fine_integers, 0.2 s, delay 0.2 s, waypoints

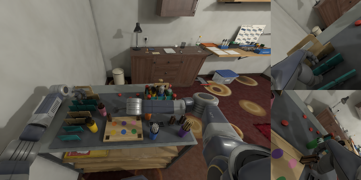R 485 -92 110, -3 -21 -98, 99 -11 0, 19, tips 15 29 124, 24 63 125, 6 63 125, -10 42 56, -22 42 51. L 686 309 79, 0 0 -100, -99 11 0, 40, tips 15 -19 125, 24 -74 125, 7 -74 125, -10 -40 66, -22 -39 59. Base. Camera 117 -13 647, 73 -12 -67, -16 -99 0
48510,-9158,11000,22306,19961,-2403,1904,1536,2903,12415,2386,6341,12533,628,6274,12536,-1044,4228,5609,-2211,4219,5091,68590,30949,7926,20914,-23396,9,4013,1494,-1895,12456,2379,-7390,12500,653,-7427,12531,-984,-4008,6599,-2167,-3904,5942,0,0,0

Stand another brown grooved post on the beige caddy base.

48526,-9168,10972,22242,20042,-2404,455,1609,4251,12062,2291,5691,12357,594,5560,12271,-1065,4250,5596,-2171,4219,5076,68559,30927,6618,20916,-23402,11,4083,1503,-1893,12458,2383,-7395,12498,656,-7414,12530,-987,-4001,6581,-2102,-3902,5903,63,-28,-1
